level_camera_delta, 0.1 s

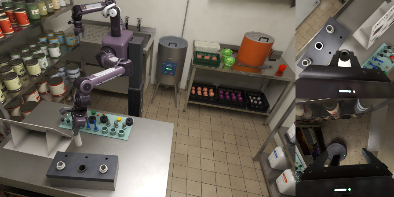R -589 754 1765, 0 100 0, 18 0 98, 110. L -352 827 710, -30 94 -16, -48 -1 88, 32. Base. Camera 1109, 4 63 78, 100 -6 0

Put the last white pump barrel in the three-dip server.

R500500500 L516497457499481500495 B500500500
